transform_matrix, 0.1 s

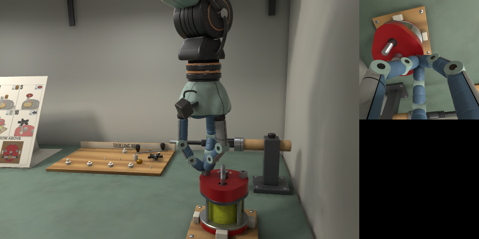R 439 -167 124, 1 0 -100, 43 90 0, 1, tips 0 -9 145, 7 3 146, -8 4 146. Base. Camera -31 -373 309, 86 47 -20, 47 -88 -3
matrix: -0.904 0.428 0.006 0.439 0.428 0.904 -0.002 -0.167 -0.007 0.001 -1.000 0.124; gripper: 0.001; thumb: 0.000 -0.009 0.145; index: 0.007 0.003 0.146; middle: -0.008 0.004 0.146
base: 0.000 0.000 0.000

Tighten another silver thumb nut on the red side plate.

matrix: -0.615 0.789 0.005 0.439 0.789 0.615 -0.005 -0.169 -0.007 0.001 -1.000 0.119; gripper: 0.000; thumb: 0.000 0.000 0.140; index: -0.009 -0.005 0.135; middle: 0.008 -0.005 0.136
